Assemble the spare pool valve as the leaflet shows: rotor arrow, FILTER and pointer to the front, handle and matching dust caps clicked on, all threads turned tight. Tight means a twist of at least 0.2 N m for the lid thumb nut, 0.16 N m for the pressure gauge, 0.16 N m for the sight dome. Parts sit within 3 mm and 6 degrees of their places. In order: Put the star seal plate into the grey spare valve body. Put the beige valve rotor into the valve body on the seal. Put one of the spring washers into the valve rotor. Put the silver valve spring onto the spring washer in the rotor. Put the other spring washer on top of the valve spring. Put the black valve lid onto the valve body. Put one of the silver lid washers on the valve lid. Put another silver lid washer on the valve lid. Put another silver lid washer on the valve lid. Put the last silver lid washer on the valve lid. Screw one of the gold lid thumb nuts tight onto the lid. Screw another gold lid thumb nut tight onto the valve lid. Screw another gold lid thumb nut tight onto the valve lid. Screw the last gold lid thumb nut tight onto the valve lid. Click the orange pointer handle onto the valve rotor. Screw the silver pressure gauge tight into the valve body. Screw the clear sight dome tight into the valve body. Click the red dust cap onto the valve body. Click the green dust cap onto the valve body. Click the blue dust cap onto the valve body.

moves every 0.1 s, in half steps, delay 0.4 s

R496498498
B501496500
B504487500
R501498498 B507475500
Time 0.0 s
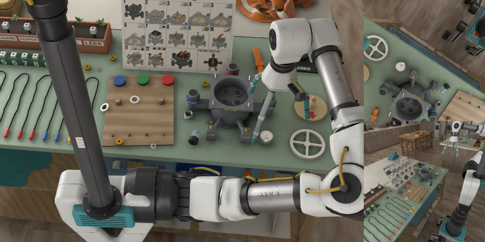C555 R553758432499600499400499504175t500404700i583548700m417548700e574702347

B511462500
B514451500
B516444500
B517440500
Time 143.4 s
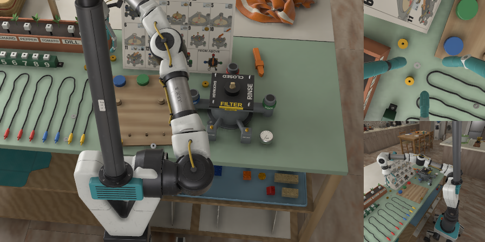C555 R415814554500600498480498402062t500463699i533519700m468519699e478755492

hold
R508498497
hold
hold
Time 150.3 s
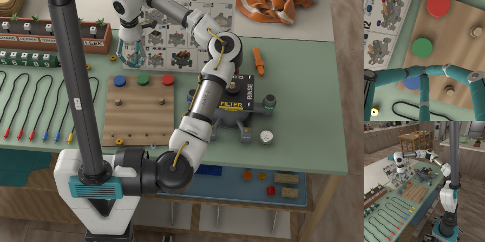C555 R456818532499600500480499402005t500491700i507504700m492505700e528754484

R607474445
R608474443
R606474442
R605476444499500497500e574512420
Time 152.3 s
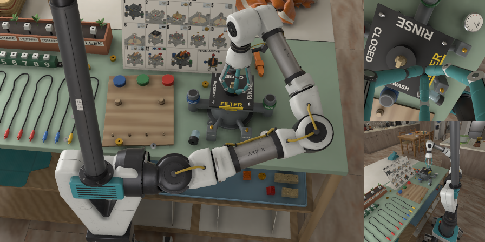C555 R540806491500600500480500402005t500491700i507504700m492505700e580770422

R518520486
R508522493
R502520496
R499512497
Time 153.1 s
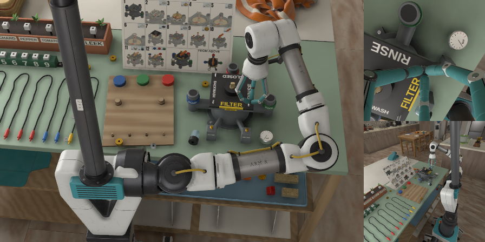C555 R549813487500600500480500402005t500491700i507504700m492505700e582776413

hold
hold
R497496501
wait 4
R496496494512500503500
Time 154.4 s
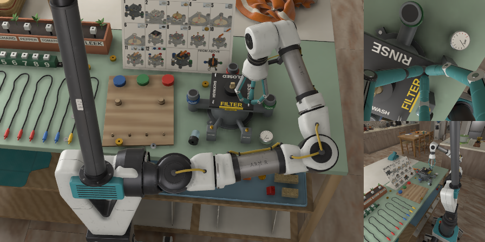C555 R549813487497600507479506402006t500491700i507504700m492505700e582777410

hold
hold
hold
hold
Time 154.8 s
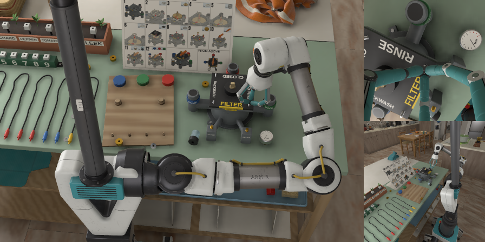C555 R548812486491598520479518404006t500491700i507504700m492505700e583783399

hold
R499498497
R499500497
R499504497
R498506499
R498508499
R498508499
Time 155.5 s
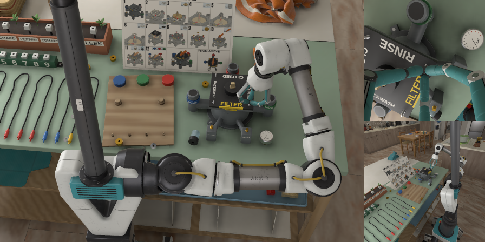C555 R548813486491598520479518404006t500491700i507504700m492505700e583783398

R498510499
R496510498
R496510498e501510494
R497510496e501510494
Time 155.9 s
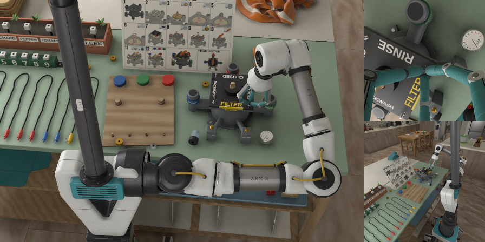C555 R548814486491598520479518404006t500491700i507504700m492505700e583783397

R499510497e501510494
R497510496e497506492
R497508496e497506492
Re498504495
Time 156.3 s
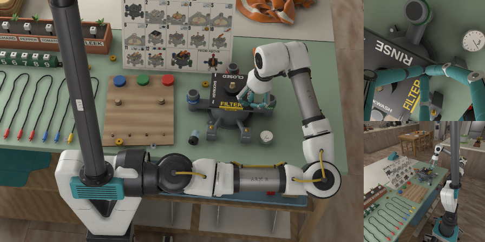C555 R548816486491598520478518404006t500491700i507504700m492505700e583784397

R498496499
R498496499
hold
hold
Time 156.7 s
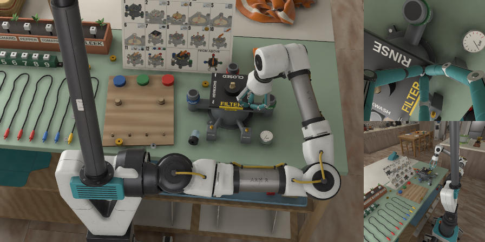C555 R548817486491597520479518404006t500490700i507503700m491504700e583785396

hold
hold
R497496496
R497494496t500502498i497499498m504498498
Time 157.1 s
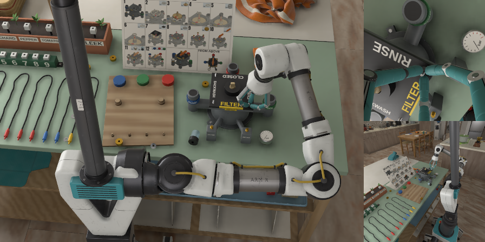C555 R549817486491598520479518404006t500490700i507504700m491505700e583785397

Rt500497499i503502499m498502499
R497492496t500493500i507505500m494504499
R497492496t500493500i508505501m493504500
R497488496
R491476496
R478462494
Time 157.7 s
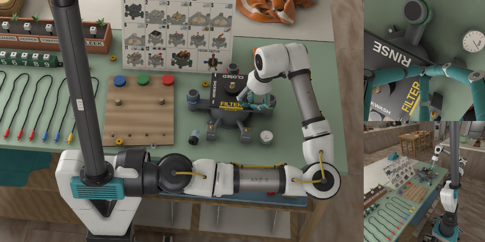C555 R549817486491598520479518404015t500485699i512507699m488507699e583785397

R444460495498504499500
R409466500496506498500
R375480506494508499500
R353490511494508499500
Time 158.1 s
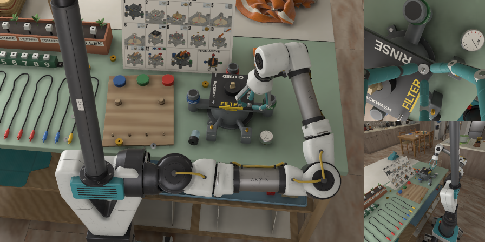C555 R548814486491598520478518404022t500482699i515509700m485508699e583784398

R341500512493510501500
R336504512493510501500e475446615
R334508513493512501500e467442622
R336510513493512501500e458438628
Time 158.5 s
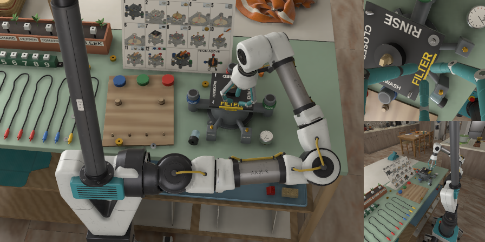C555 R531810486493598518475516404022t500482699i515509700m485508699e582778409

R336514513493512501500e443440635
R337514514493510501500e429444637
R336516512493510501500e417448638
R336520512493510501500e402454633
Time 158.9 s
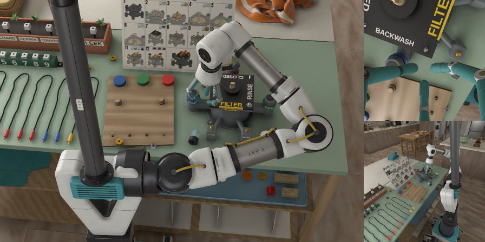C555 R504812489494599514469512406022t500482699i515509700m485508699e577767431

R336522513495512502500e391458627
R337522514495512502500e381466620
R338524513495512502500e372472611
R340526513493510501500e365482603
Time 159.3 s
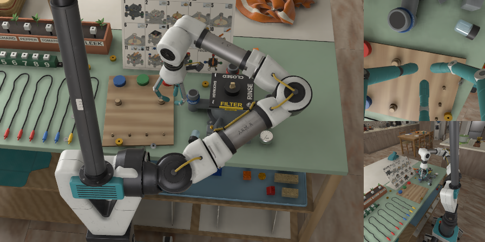C555 R478815491496599510463508407022t500482699i515509700m485508699e563757455

R340528513493510501500e360486592
R339530515494510499500e358494582
R340534513496512500500e352498571
R340538513496512500500e348508562
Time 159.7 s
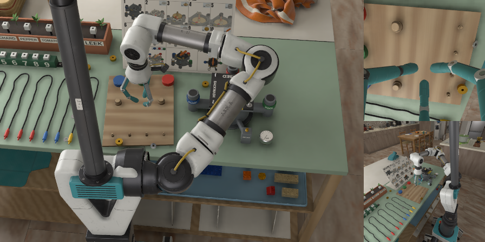C555 R451819493497600507457505410022t500482699i515509700m485508699e541751475

R345542513496512500500e353516551
R351542514496510500500e356524541
R362546513496510500500e367530531
R377548511496508500500e380532522
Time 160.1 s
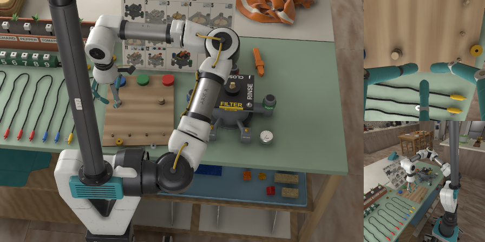C555 R422825496498600502450501413022t500482699i515509700m485508699e515749488

R400552509497508501500
R422554504497506501500
R452552503
R475546501
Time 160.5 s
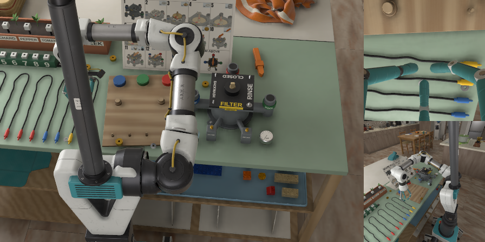C555 R402832498499600499446499416022t500482699i515509700m485508699e491753494

R491530500
hold
hold
hold
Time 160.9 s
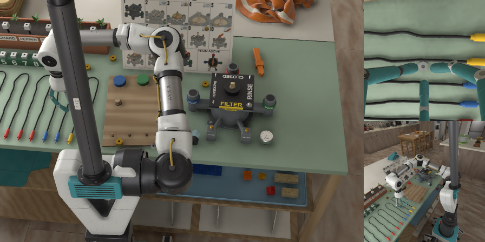C555 R392842499499600498444498417022t500482699i515509700m485508699e481758495

hold
hold
R499500497t500502500i497498500m502499500
R499504497t500504500i495497500m504498500
R502508496t500504500m504498500
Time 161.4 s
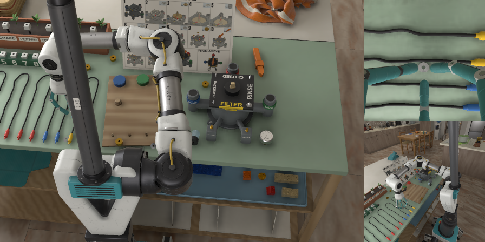C555 R392843499499600498444498417022t500482699i515509700m485508699e481759496

R502510496t500504500i497498500m504498500
R501512498i496498499m503498499
R499512497t500512496i484490493m516491494
R496514498t500502500i501500500m501500500
R497512496i504503502
